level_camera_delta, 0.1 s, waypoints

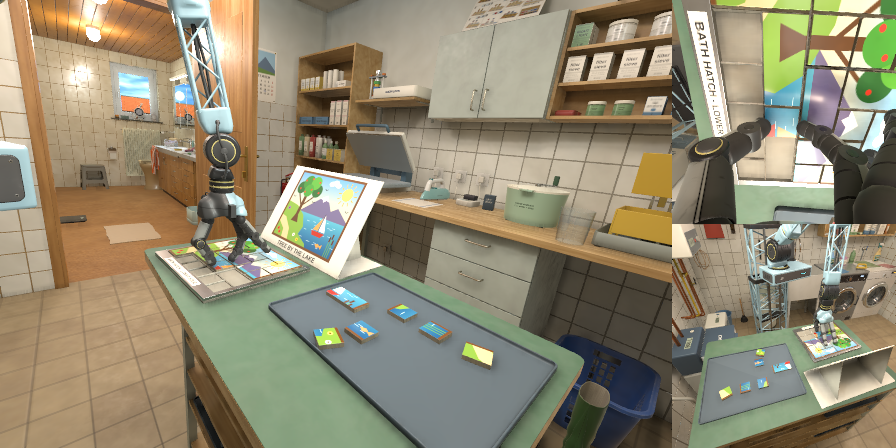R -279 320 777, 0 100 0, 71 1 70, 33, tips 0 -29 176, 30 123 158, 0 27 178, -30 119 162. Base. Camera 363, 2 26 97, 100 -8 0

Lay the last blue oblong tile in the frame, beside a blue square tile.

R500500500500499500501t500500500i500501499m500500500r500505496 B500500500
